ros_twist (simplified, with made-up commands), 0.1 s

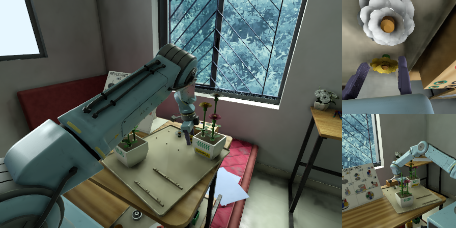R 712 20 807, 3 -21 -98, 98 18 -1, 60. Camera 42 -266 1232, 79 47 -40, 52 -86 0

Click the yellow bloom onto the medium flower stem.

twist: {linear: {x: 0.000, y: 0.000, z: 0.000}, angular: {x: 0.00, y: 0.00, z: 0.00}}
gripper: {position: 0.038}
